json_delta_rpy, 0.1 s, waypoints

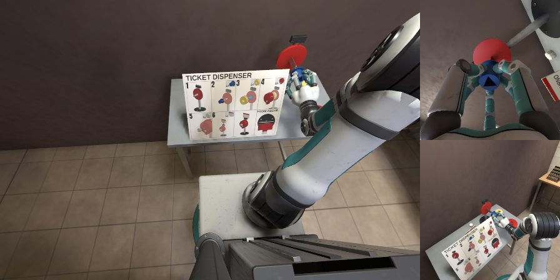R 553 -240 197, 100 -9 1, 9 99 5, 33, tips 0 -23 146, 22 -7 146, 14 20 147, -15 21 146, -23 -7 146. Base. Camera 5 182 692, 47 -3 -88, -6 -100 0

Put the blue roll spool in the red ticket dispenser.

{"arm": {"position": {"x": 24.9, "y": 1.0, "z": 3.1}, "rotation": {"roll": 0.0, "pitch": 0.0, "yaw": -0.5}, "grip": 0.11, "thumb": {"thumb_x": 0.0, "thumb_y": 21.0, "thumb_z": -12.1}, "index": {"index_x": -26.0, "index_y": 9.5, "index_z": -16.9}, "middle": {"middle_x": -18.8, "middle_y": -24.3, "middle_z": -18.0}, "ring": {"ring_x": 16.7, "ring_y": -23.5, "ring_z": -17.3}, "little": {"little_x": 28.1, "little_y": 9.8, "little_z": -18.0}}, "base": {"forward": -0.1, "left": 0.6, "turn_left": 0.0}}
